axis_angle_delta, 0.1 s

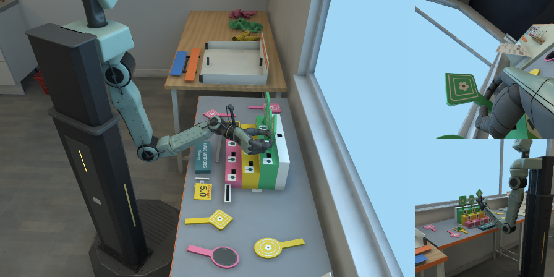R 269 -587 228, 44 -90 4, -90 -44 3, 8, tips 22 37 129, 24 72 130, 8 54 76, -13 51 67. Base. Camera -670 -868 994, 66 41 -63, 52 -85 -1

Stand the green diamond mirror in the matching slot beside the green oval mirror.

position: 0.0 0.0 -0.4; rotation: 0.92 -0.15 -0.35 0.2; gripper: 0.0; thumb: 0.1 0.9 -0.4; index: 0.2 -1.1 -0.5; middle: 0.0 0.0 0.0; ring: 0.0 0.0 0.1
base: 0.0 0.0 0.0
